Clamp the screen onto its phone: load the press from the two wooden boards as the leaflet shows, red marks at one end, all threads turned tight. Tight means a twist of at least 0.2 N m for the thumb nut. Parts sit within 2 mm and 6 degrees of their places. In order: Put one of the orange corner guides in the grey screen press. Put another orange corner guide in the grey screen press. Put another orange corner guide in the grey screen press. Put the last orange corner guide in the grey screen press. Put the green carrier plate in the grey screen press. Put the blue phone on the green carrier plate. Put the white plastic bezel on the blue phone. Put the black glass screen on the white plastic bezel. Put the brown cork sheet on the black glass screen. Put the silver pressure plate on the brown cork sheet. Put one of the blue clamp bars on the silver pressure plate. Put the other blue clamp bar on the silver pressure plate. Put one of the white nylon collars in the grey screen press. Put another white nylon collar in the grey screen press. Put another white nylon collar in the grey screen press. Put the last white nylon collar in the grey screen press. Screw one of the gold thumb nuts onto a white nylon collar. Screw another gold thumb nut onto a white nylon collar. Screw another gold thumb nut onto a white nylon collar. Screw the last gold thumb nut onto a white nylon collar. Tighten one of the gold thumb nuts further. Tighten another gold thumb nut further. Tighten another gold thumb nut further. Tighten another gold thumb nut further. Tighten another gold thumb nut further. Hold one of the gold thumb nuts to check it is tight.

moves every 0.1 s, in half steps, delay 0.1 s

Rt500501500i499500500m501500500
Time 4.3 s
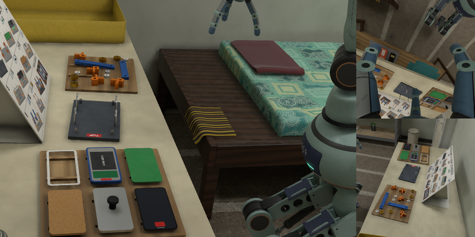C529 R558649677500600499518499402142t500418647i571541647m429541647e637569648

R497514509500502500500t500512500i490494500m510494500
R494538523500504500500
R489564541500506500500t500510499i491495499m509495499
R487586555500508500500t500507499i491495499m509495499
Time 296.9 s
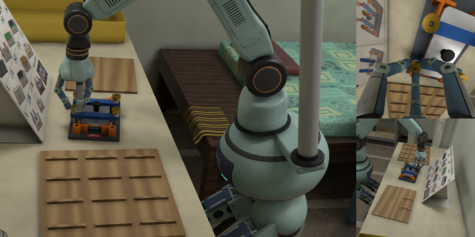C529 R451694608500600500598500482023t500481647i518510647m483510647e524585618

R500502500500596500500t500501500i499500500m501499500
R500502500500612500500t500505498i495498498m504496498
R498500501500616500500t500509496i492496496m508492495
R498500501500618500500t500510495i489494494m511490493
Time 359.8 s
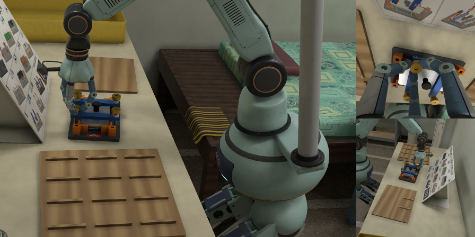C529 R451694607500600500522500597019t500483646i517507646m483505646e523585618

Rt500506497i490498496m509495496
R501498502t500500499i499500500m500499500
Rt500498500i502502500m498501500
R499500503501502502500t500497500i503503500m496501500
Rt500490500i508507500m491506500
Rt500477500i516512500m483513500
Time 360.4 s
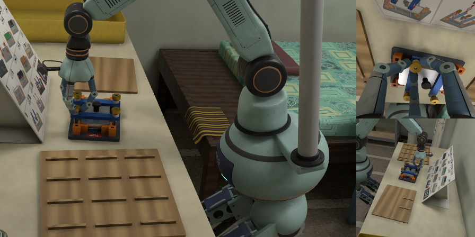C529 R451694608500600500523500597025t500480646i519507646m481506646e524585618

Rt500481500m486512500
Rt500490500i509507500m492508500
hold
hold
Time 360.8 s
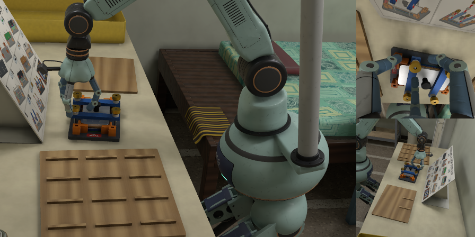C529 R451694608500600500523500597062t500459646i534519646m466518647e524585618

Rm500501500
R500498500
R502486499
R503462501
R511436502
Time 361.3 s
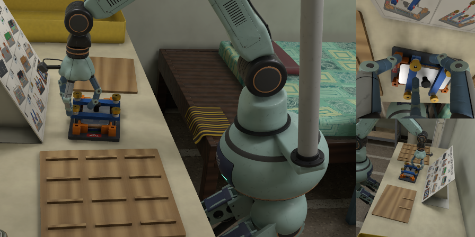C529 R451692608500600500523500597064t500459647i535520646m466520647e524584618

R525418505
R536410507
R543408507
R542418505501500497500
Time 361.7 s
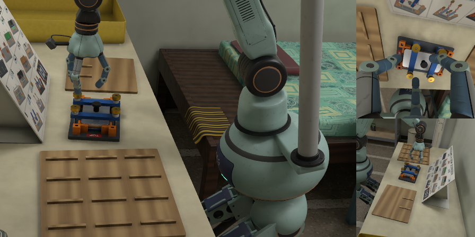C529 R457674609499600500523500597064t500459647i535520646m466520647e535578620

R535436505
R522460504
R508484502
R500498500
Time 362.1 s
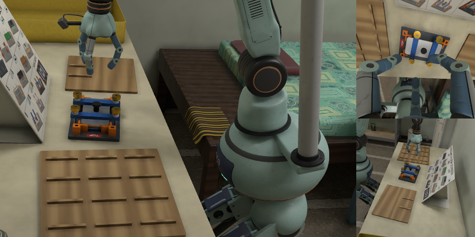C529 R464662610500600500523500597064t500459647i535520646m466520647e546573621

hold
hold
hold
hold
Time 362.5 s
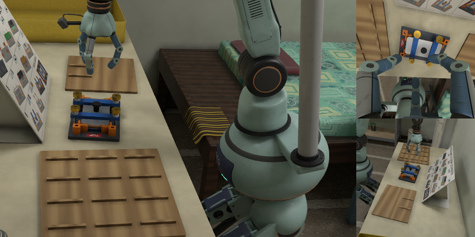C529 R464662610500600500523500597064t500459647i535520646m466520647e545573621

hold
hold
hold
hold
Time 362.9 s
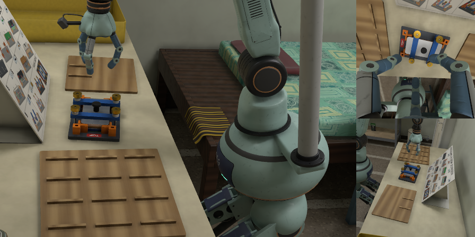C529 R463662610500600500523500597064t500459647i535520646m466520647e545573621

hold
hold
hold
hold
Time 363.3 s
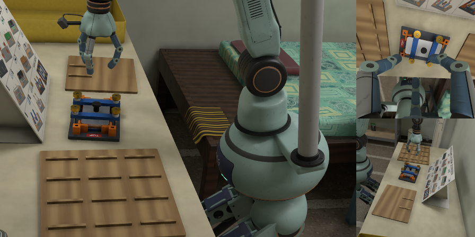C529 R463662610500600500523500597064t500459647i535520646m466520647e545573621

done
